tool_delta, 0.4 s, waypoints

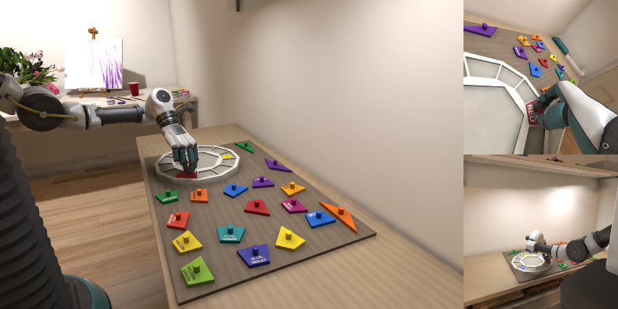R -146 358 739, 1 99 -11, 68 -8 -73, 5, tips 15 37 124, 24 57 126, 6 57 125, -10 40 64, -21 39 58. Base. Camera 407, -1 39 92, 100 3 0

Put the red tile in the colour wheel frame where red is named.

R498501503506508500496t500502500i499499499m500499499r500500501l500500500 B500500500
